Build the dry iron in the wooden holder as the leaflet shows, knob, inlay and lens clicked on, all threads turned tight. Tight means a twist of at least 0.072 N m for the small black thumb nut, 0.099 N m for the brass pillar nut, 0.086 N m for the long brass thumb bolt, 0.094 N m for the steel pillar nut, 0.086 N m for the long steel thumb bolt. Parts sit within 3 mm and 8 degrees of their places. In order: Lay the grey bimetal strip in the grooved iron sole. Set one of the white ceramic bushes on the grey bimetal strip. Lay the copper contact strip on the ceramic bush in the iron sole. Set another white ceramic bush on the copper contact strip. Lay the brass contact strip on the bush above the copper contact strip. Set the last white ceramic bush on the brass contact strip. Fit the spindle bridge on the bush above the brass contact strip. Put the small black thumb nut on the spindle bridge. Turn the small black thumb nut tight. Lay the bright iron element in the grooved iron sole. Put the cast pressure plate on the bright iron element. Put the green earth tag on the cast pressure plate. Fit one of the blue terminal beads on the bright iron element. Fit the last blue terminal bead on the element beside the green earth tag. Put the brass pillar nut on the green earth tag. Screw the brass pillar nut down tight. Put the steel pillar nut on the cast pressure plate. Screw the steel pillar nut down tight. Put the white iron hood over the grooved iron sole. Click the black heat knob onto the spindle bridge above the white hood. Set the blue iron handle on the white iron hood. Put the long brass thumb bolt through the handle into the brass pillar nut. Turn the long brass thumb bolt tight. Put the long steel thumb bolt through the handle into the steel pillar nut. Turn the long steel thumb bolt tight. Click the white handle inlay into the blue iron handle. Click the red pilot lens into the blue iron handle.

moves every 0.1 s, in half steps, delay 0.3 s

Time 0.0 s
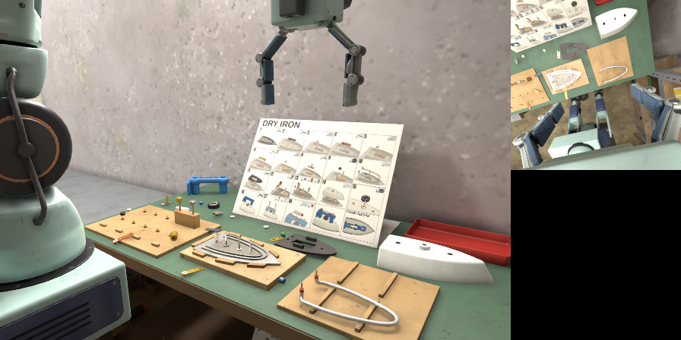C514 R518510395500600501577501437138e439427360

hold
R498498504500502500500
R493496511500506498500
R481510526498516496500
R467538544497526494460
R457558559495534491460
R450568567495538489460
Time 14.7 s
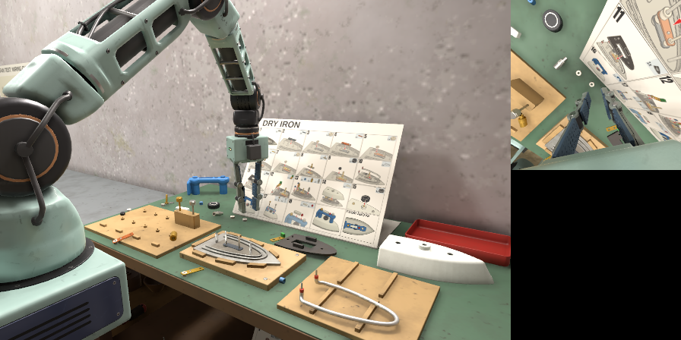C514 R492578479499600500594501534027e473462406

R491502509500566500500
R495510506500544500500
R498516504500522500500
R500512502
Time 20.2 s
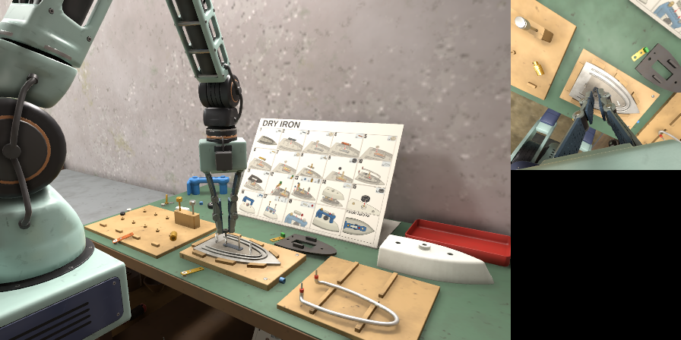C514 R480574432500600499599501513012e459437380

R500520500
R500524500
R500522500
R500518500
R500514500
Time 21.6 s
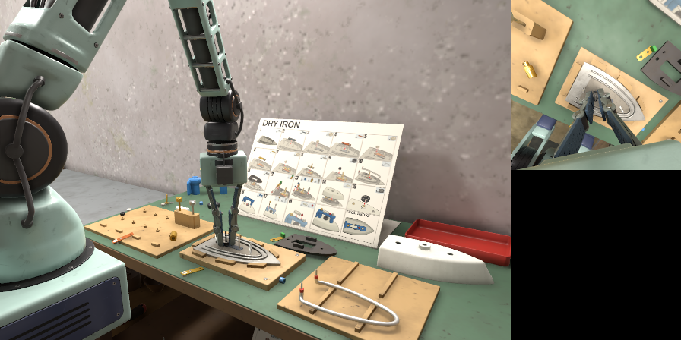C514 R480581432500600499599501513012e462440384

R500486500
R500460500
R490442503500504500500
R471440507500514500500
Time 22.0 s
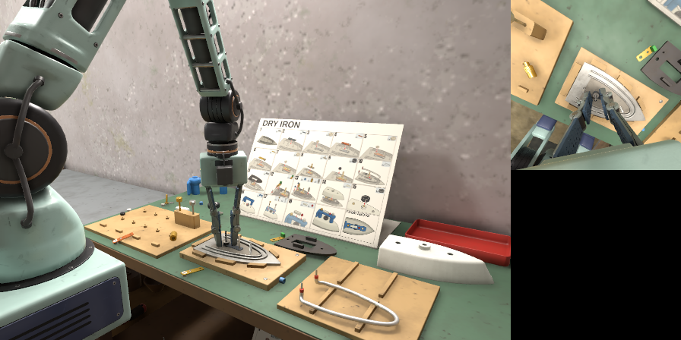C514 R480581432499600500599500513020e463440384

R444454514500528498507
R415478522500544498500
R396496528500554500500
R390502530500558500500
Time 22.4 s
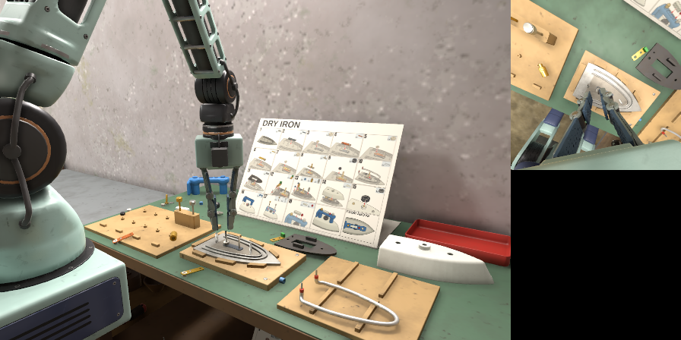C514 R477570433500600501600500508020e456435378

R386500531502560500500
R384500529502560500500
R388500529502558500500
R388500529504560500500
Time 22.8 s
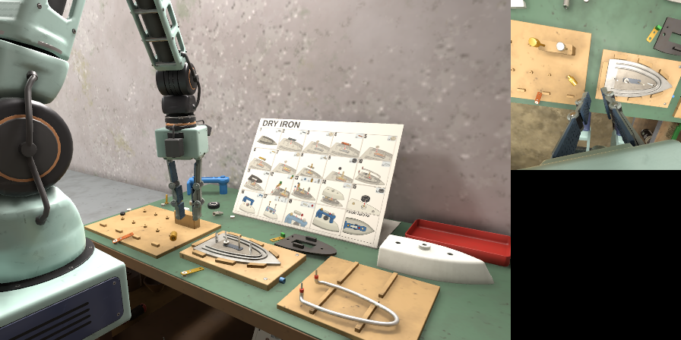C514 R459567437501600500597499476027e444432380

R392510528504556502500
R404528525504550502500
R429546520502538502500
R460554512502522502500
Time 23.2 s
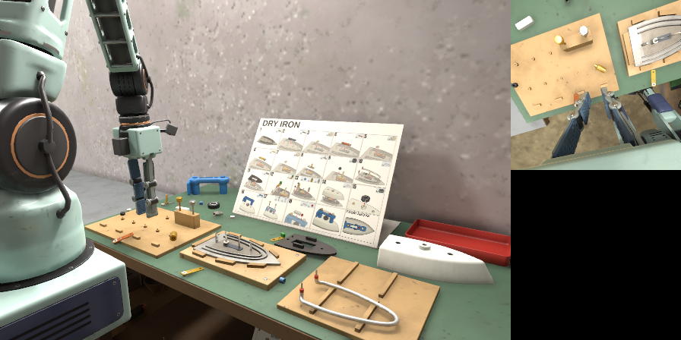C514 R431567444503600501573498432027e434433385

R483546504502510502500
R498522500
hold
R500498500
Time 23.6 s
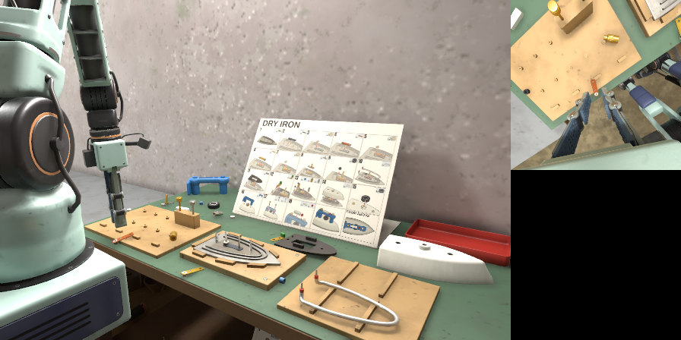C514 R415576449503600501551499414027e428437395

hold
hold
hold
hold
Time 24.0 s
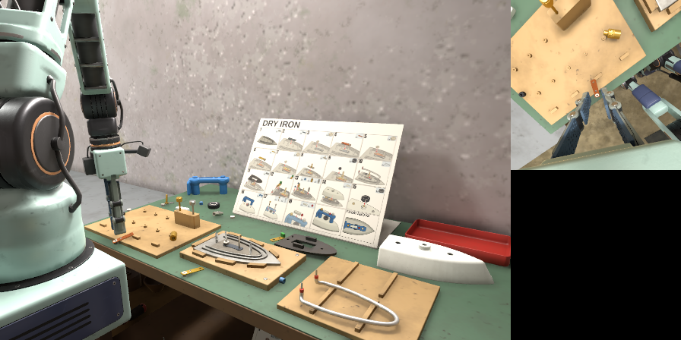C514 R415579449502600502550500413027e427438397

hold
R494512495504502500500
R491524491508504503500
R493528493506502503500
R500524498
R500516500
R500508500
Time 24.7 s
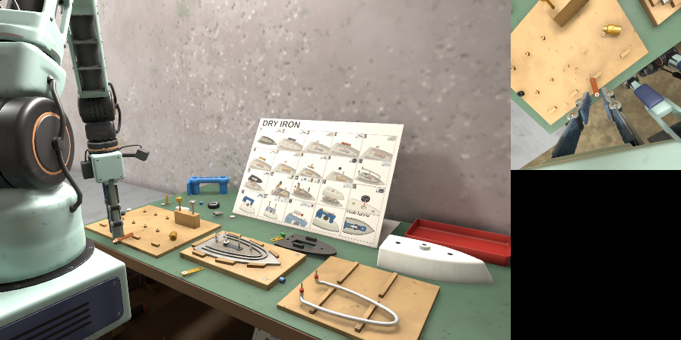C514 R413581448501600504549503413027e427439398

hold
hold
R500506500500500502483
hold
